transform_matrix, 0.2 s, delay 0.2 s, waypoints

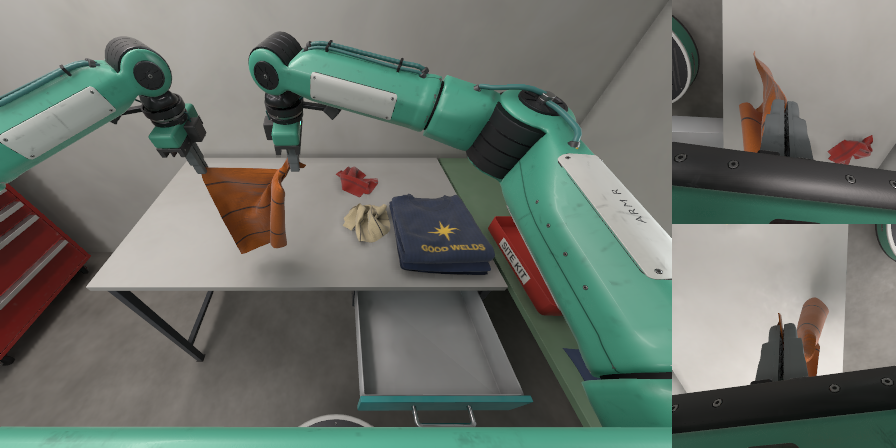R 632 97 1164, 17 1 -98, -98 -4 -17, 2. L 628 312 1159, 17 -2 -99, 99 0 17, 2. Base. Head 0 45. Camera 138 3 1469, 70 0 -71, 0 -100 0
right matrix: 0.037 -0.984 0.174 0.632 -0.999 -0.037 0.005 0.097 0.001 -0.174 -0.985 1.164; gripper: 0.002
left matrix: 0.000 0.985 0.170 0.628 1.000 0.004 -0.025 0.312 -0.025 0.170 -0.985 1.159; gripper: 0.002
base: 0.000 0.000 0.000
head: 0.001 0.785

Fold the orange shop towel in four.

right matrix: 0.030 -0.984 0.176 0.632 -1.000 -0.030 0.003 0.097 0.003 -0.176 -0.984 1.162; gripper: 0.000
left matrix: -0.001 0.985 0.172 0.628 1.000 0.005 -0.019 0.314 -0.020 0.172 -0.985 1.161; gripper: 0.000
head: 0.001 0.786
